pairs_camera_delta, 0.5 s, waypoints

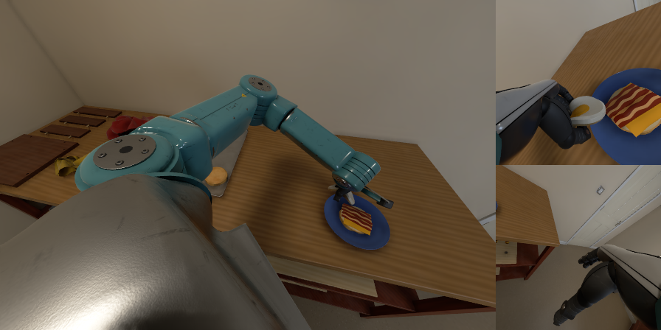R 506 359 40, 0 70 72, 86 -37 36, 96, tips 15 -12 123, 21 106 124, 4 106 125. L 300 94 552, -1 70 72, -54 60 -59, 9, tips 17 -30 106, 17 -65 108, 6 -43 72. Base. Head 59 46. Camera 540, 0 -70 -72

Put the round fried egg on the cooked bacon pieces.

R: position x=+0 y=+0 z=+0 rotation rx=+0.1 ry=-0.1 rz=+0.0 | L: position x=+62 y=+35 z=-34 rotation rx=+0.0 ry=+1.8 rz=+1.3 grip=-1 thumb thumb_x=+0 thumb_y=+0 thumb_z=+0 index index_x=+0 index_y=+1 index_z=-1 middle middle_x=+0 middle_y=+0 middle_z=+0 | base forward=+0 left=+0 turn_left=+0.0 | head pan=-0.1 tilt=+0.0
